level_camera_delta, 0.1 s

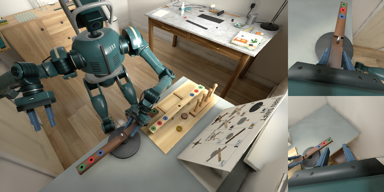R -393 462 258, 22 72 -66, -95 1 -31, 43. L -102 646 321, -55 69 -47, -65 0 76, 38. Base. Camera 716, -4 77 64, 100 5 0

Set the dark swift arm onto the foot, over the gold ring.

L500500500500500500513
